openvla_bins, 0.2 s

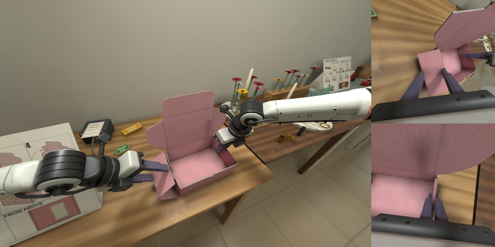R 159 120 565, -12 58 81, 92 -25 31, 8. L -100 175 437, 49 35 80, 78 -58 -23, 60. Camera 489, 0 -79 -62

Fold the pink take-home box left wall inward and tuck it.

128 128 128 128 128 128 10 128 128 128 128 128 128 120
